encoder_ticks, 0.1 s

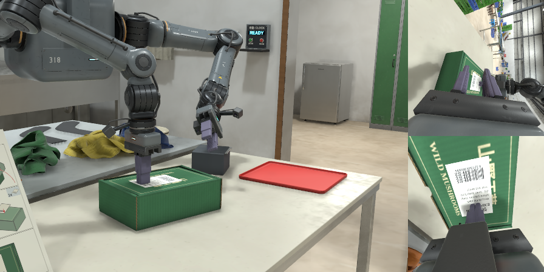R joints 101 9 -123 83 -59 15 76, 521 -46 97, 0 3 -100, 100 -1 0, 1. L joints 81 70 -121 121 15 -12 -42, 513 182 164, 70 -61 -37, 0 -52 85, 32. Torso joints 397. Base. Camera 1584 -776 465, -74 65 -19, 65 76 3
3198,2147,653,2995,1381,2217,2914,1,2969,2845,674,3427,2218,1913,1565,32,397,0,0,2048

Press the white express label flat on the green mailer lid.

3195,2148,652,2996,1385,2215,2913,5,2968,2846,674,3428,2218,1913,1564,35,397,0,0,2048
